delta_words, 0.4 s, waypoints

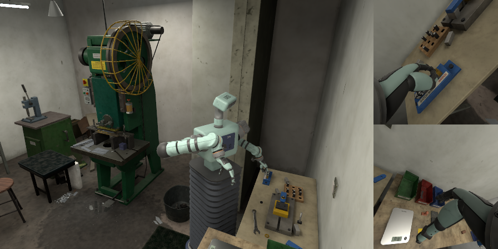R 205 709 1042, 1 100 0, 55 -1 -84, 81, tips 13 -10 103, 18 89 104, 3 90 105. L 655 1153 1780, -13 99 7, -87 -14 47, 0, tips 28 -66 79, 23 -94 101, 5 -33 54. Base. Camera 2083, 0 37 93, 100 0 0

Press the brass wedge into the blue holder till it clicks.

R right 3 tipaway 0 L down 14 away 1 tipaway 1 tipleft 2t500500500i501502501m500500500 B500500500
